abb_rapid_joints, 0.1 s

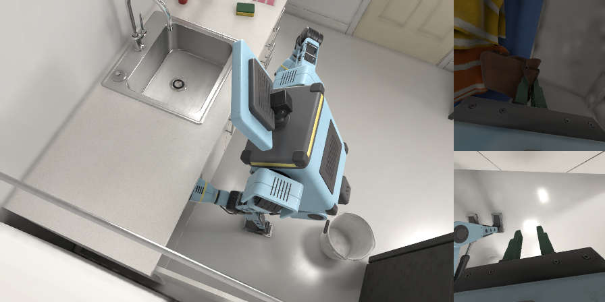R joints -10 91 -29 129 25 -41 62, 171 -414 548, 2 1 -100, 17 -98 0, 30. L joints 47 -7 4 92 4 -43 77, 671 218 661, 88 -7 -47, 46 -4 89, 8. Torso joints 293. Base. Camera 199 672 2173, 7 -43 -90, -95 -31 7
T_ROB_R: MoveAbsJ [-9.6,91.1,-29.3,129.4,24.6,-41.0,62.0], vmax, fine, tool0;
T_ROB_R: g_MoveTo 30.4;
T_ROB_L: MoveAbsJ [46.6,-7.3,4.3,92.4,3.8,-42.9,76.7], vmax, fine, tool0;
T_ROB_L: g_MoveTo 7.8;
Set_torso [293.2];
Set_base [0.0,0.0,0.0];

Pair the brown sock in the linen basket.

T_ROB_L: MoveAbsJ [46.3,-7.9,4.9,93.2,1.4,-51.5,77.4], vmax, fine, tool0;
T_ROB_L: g_MoveTo 4.6;
